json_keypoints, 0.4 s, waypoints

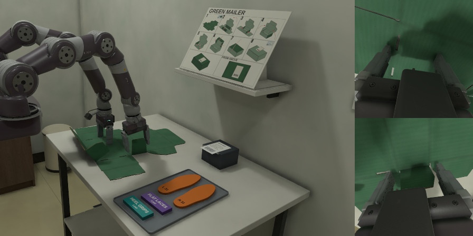R 539 -106 44, 15 -1 -99, 99 -5 16, 91. L 478 98 15, -1 0 -100, -2 -100 0, 94. Base. Camera -124 -1204 632, 59 73 -33, 79 -61 5
{"right": {"points": [520.6, -104.9, 162.9, 484.2, -103.6, 35.7, 594.1, -109.3, 53.0]}, "left": {"points": [478.6, 98.1, 135.0, 476.8, 41.0, 15.1, 479.1, 155.0, 15.0]}, "base": [0.0, 0.0, 0.000]}

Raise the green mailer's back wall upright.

{"right": {"points": [520.1, -105.1, 164.3, 483.9, -103.7, 37.0, 593.8, -109.3, 54.5]}, "left": {"points": [477.9, 98.1, 134.1, 476.9, 41.0, 14.2, 478.7, 155.0, 14.1]}, "base": [0.1, -0.1, 0.000]}
